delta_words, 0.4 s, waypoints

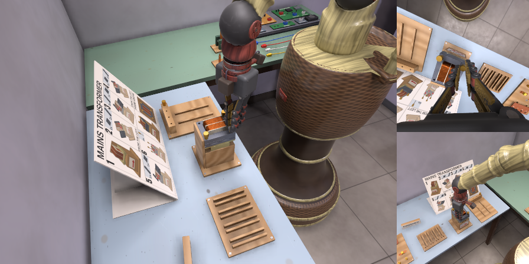R 68 498 494, -1 100 1, 70 1 -71, 12. Base. Camera 680, -4 73 68, 100 6 0

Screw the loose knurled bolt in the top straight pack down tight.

R up 1 near 1 tipnear 1 cw 57 close 5 B500500500
